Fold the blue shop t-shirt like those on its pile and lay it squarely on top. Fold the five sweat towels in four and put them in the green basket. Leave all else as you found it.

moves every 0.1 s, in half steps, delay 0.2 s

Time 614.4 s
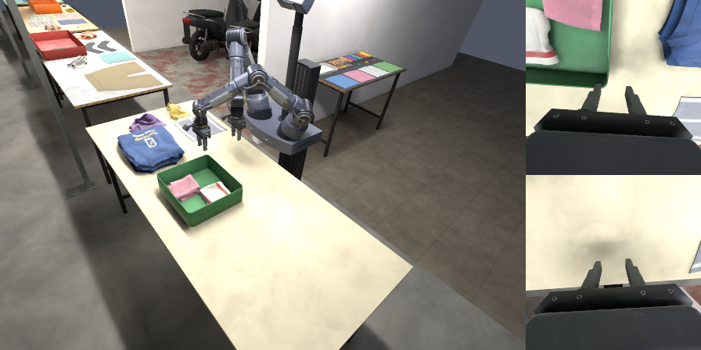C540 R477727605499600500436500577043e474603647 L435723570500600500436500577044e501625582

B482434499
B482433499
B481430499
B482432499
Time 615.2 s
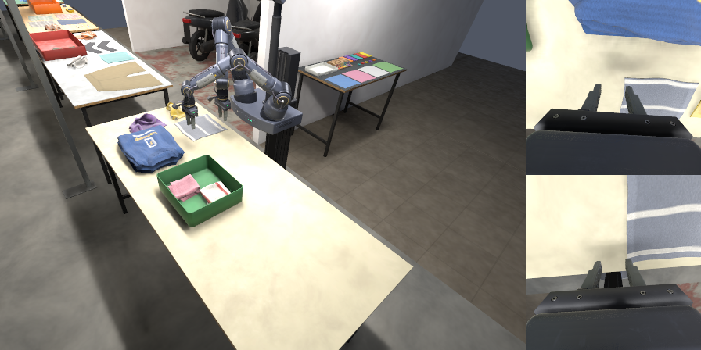C540 R451727661500600500436500577043e449603700 L408724626500600500437500577044e477625634

B485445500
B487450500
B489457499
B490464499
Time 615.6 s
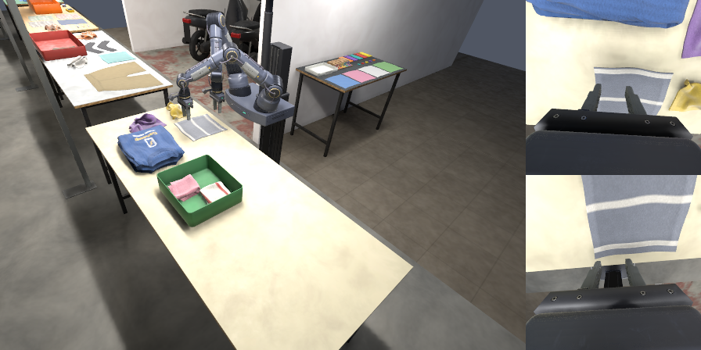C540 R440727684500600500436500577043e438603724 L398723649500600500437500577044e466625658

B492471500
B495481500
B497489500
hold
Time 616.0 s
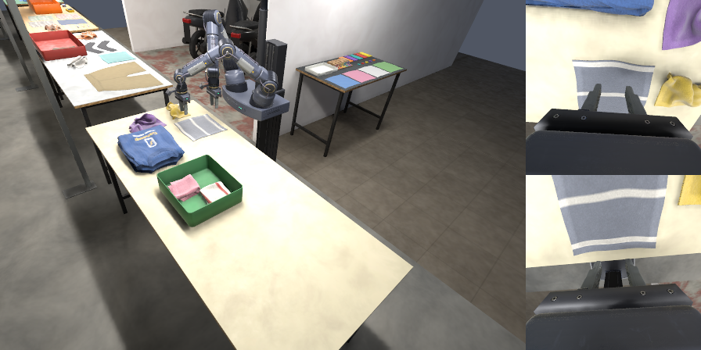C540 R434727698500600500436500577043e431603739 L391723663500600500437501577044e458625673

hold
hold
hold
hold
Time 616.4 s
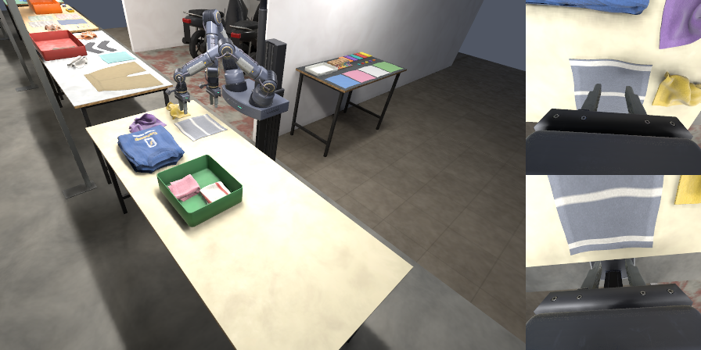C540 R433727699500600500436500577043e430603741 L391723664500600500437500577044e457625676

R502504501 L503506500
R501512498 L501514498
R501526496 L501530496
R499536494 L499542494
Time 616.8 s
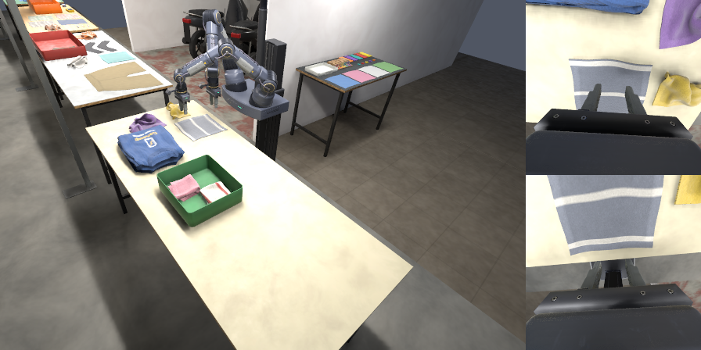C540 R433728699500600500436500577043e430603741 L391725664500600500437500577044e457625676

R499546494 L501554493
R498550493 L499558492
R498552493 L499564492
R498550493 L499560492
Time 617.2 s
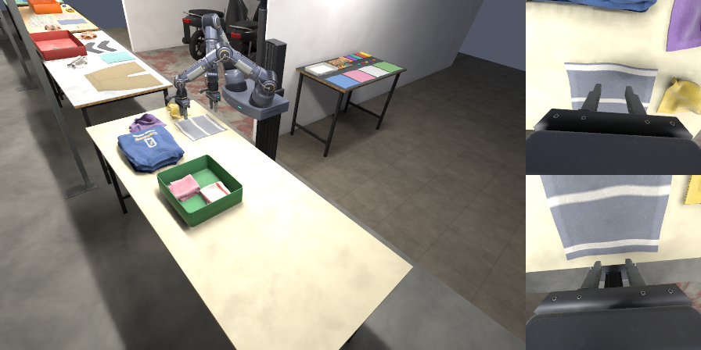C540 R433735698500600500436500577043e429607734 L390732663500600500437500577044e454630675

R499544494 L499550494
R501534496 L501540496
R501518498 L501522498
hold
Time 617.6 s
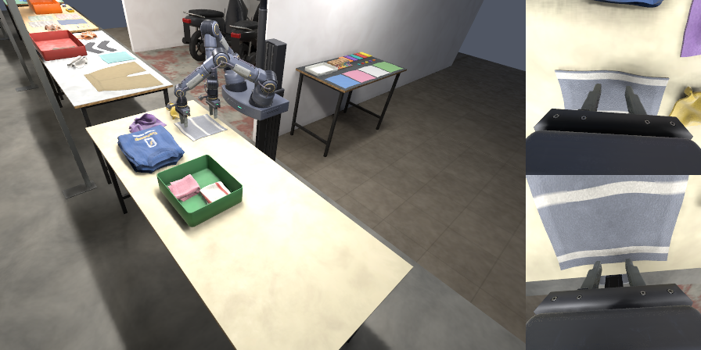C540 R432747696500600500436500577043e429614723 L390747661500600500437500577044e450638673

L502498501
hold
R502500501 L502500501
R502504501 L502504501
R502510501 L502510501
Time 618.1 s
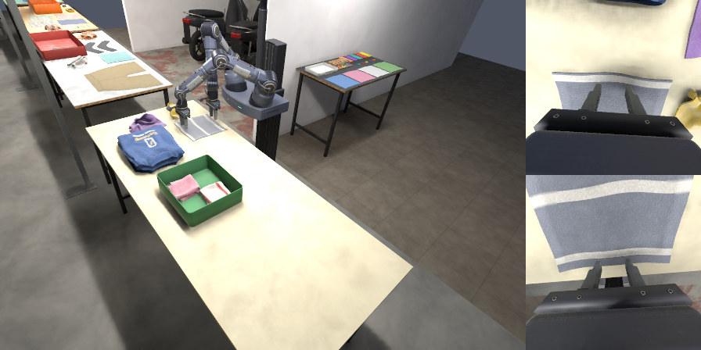C540 R432748696500600500436500577043e429615721 L390748661500600500437500577044e449640673

R500514500 L503514500
R501516498 L503516500
R503518500 L502516501
R502518501 L502518501
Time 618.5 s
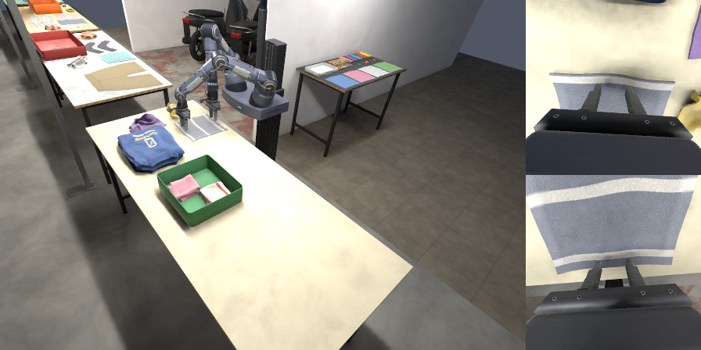C540 R432751696500600500436500577043e430617719 L390751661500600500437500577044e448641673

R502518501 L500516500
R502516501 L500514500
R502514501 L502514501
R502510501 L502512501
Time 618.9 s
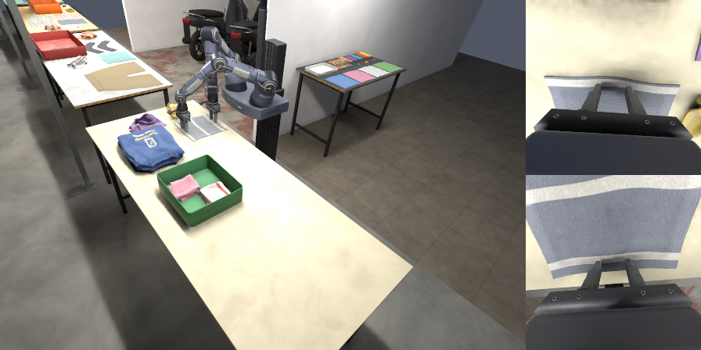C540 R432755696500600500436500577043e430620715 L389755660500600500437500577044e447644672

R503508500 L502510501
R502508501 L502506501
R502506501 L503504500
hold
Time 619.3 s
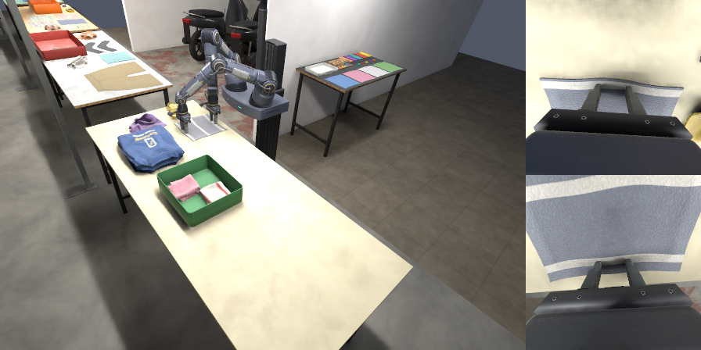C540 R432757696500600500436500577043e430622713 L390757661500600500437500577044e446646672

hold
R502504501501500498496 L503504500500498500496
hold
L502504501500500500496
hold
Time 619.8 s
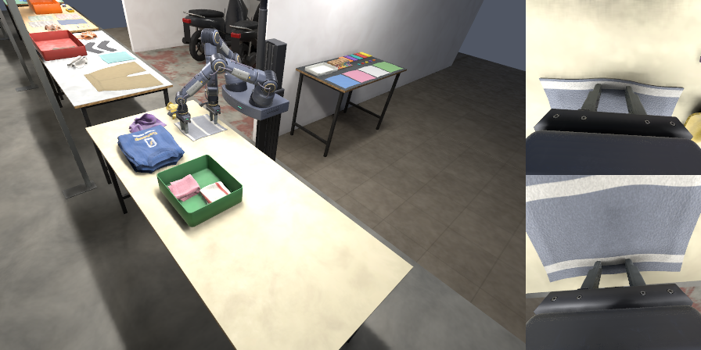C540 R432757696500600500436500577043e430622713 L390757661500600500437500577044e446646672

hold
hold
R502504501500500500496 L503504500500500500496
hold
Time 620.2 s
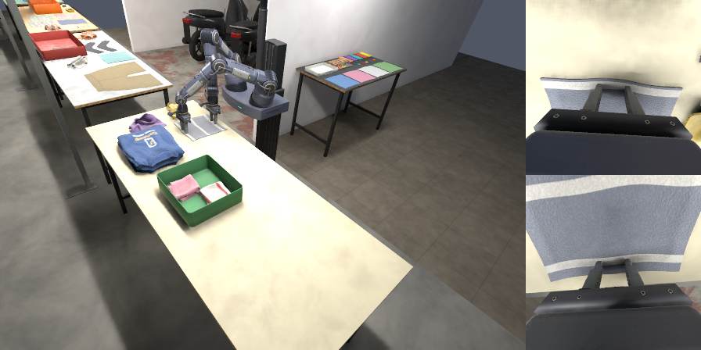C540 R432757696500600500436500577039e430622713 L389757661500600500436500577040e446646672

hold
hold
R500504503500500500496 L503504500500500500496
hold
hold
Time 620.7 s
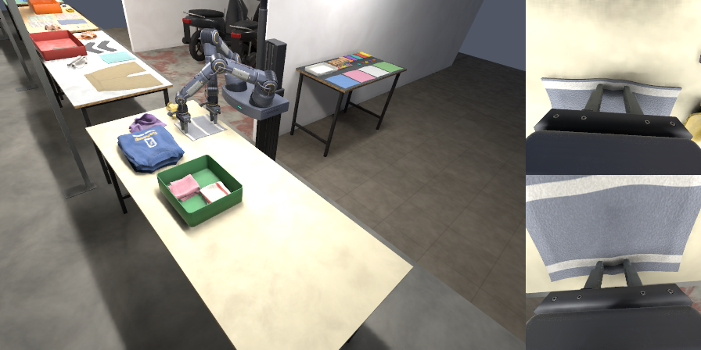C540 R432757696500600500436500577036e430622713 L389757661500600500436500577037e446646672

hold
R502504501500500500496 L503504503500500500496
hold
hold
hold
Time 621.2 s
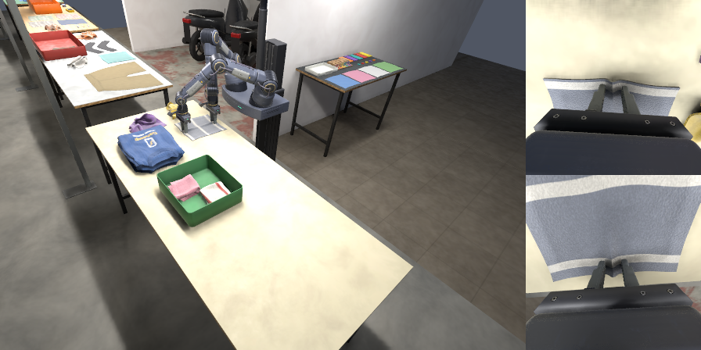C540 R432757696500600500436500577029e430622713 L389757660500600500436500577029e447646672

R500504503500500500496 L503504500500500500496
hold
hold
hold
R502506504500500500496 L503504503498500499496
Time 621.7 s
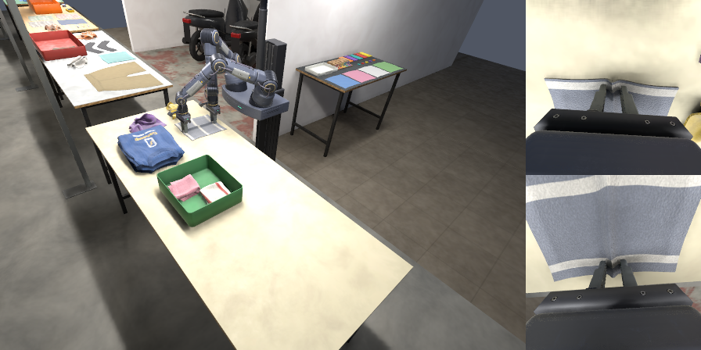C540 R432757696500600500436500577025e430622713 L389757660499600500436500577026e447646672

hold
hold
hold
R503504503500500500496 L503504500501500498496
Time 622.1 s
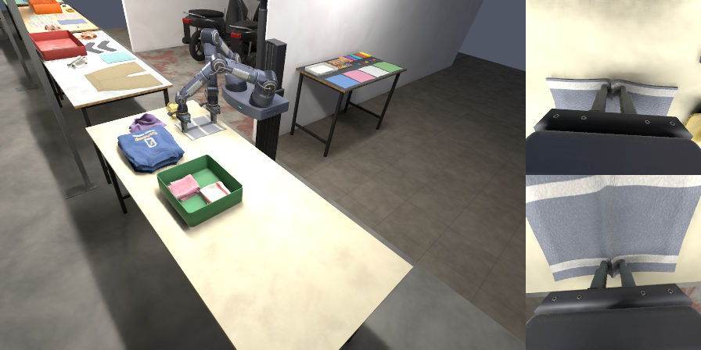C540 R432757696500600500436500577021e430622713 L389757660500600499436500577022e446646672

hold
L504506501500500500500
hold
R502506504501500498496 L504504501500500500496
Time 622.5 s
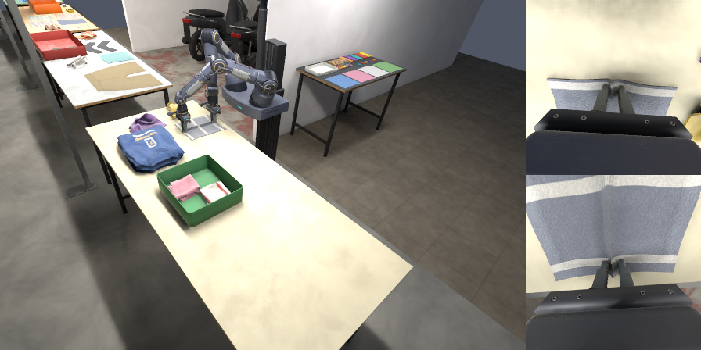C540 R432757696500600499436500577018e430622713 L389757661500600500436500577018e446646672

hold
hold
hold
R500504503502500501495 L503506500500500500496
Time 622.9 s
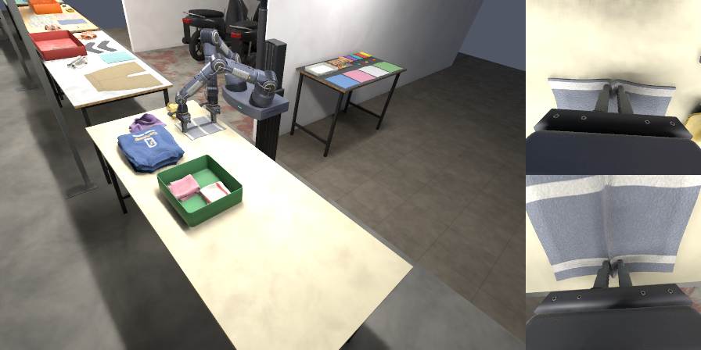C540 R432757696500600500436501577014e429622713 L389757661500600500436500577014e446646672

hold
hold
hold
R503506503500502500497 L502504501500500500497
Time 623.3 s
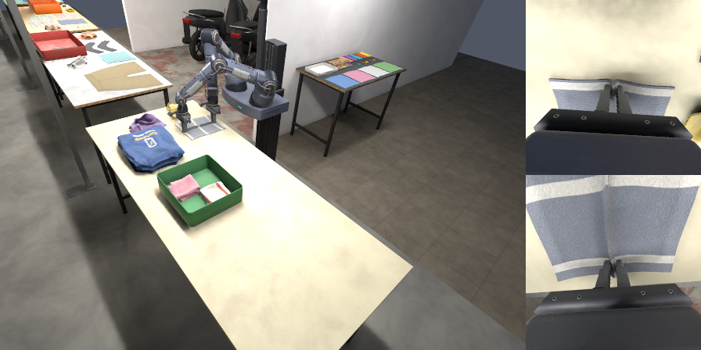C540 R432757696500600500436500577010e430622713 L389757660500600500436500577011e446646672

hold
R502504504500500500500
hold
R502506504500500500497 L504506501500500500497
hold
